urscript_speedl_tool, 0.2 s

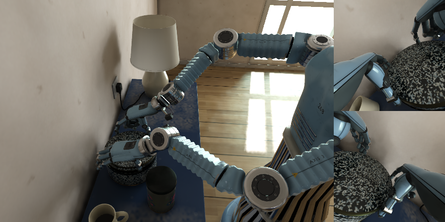R -129 681 673, 0 100 -8, -100 0 -1, 73, tips 16 23 126, 16 155 127, 7 69 81, -9 63 71, -21 60 62. L -150 669 500, 0 100 -3, 98 0 -19, 108, tips 16 -23 126, 25 -156 127, 7 -155 127, -11 -156 122, -28 -155 103. Camera 776, 1 64 77, 100 -2 0

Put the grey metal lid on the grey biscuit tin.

speedl(in_tool([0.018, 0.002, 0.005, 0.00, 0.00, 0.00]), a=5) # right
rq_move(92) # right
set_thumb([0.000, 0.000, 0.000]) # right
set_index([0.000, 0.000, 0.000]) # right
set_middle([0.000, 0.000, 0.000]) # right
set_ring([0.000, 0.000, 0.000]) # right
set_little([0.000, 0.000, 0.000]) # right
speedl(in_tool([-0.016, 0.002, 0.003, -0.03, -0.03, 0.00]), a=5) # left
rq_move(0) # left
set_thumb([0.000, 0.000, 0.000]) # left
set_index([0.000, 0.000, 0.000]) # left
set_middle([0.000, 0.000, 0.000]) # left
set_ring([0.000, 0.000, 0.000]) # left
set_little([0.000, 0.000, 0.000]) # left
